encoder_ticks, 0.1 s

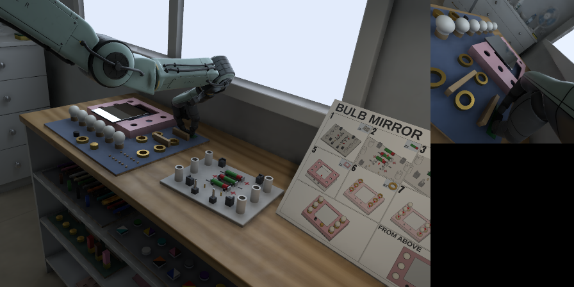R joints 7 46 42 40 -86 -107, 747 57 32, 19 4 -98, -7 100 3, 8, tips 20 35 148, 21 72 150, 8 53 80, -14 50 72. Torso joints 593. Base. Camera -21 -716 498, 69 58 -43, 67 -74 9
2122,2567,2522,2505,1070,836,8,20,35,148,21,72,150,8,53,80,-14,50,72,593,0,0,2048

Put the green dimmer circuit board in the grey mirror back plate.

2128,2547,2598,2504,1024,866,0,20,41,147,22,65,149,8,53,79,-14,50,72,593,0,0,2048
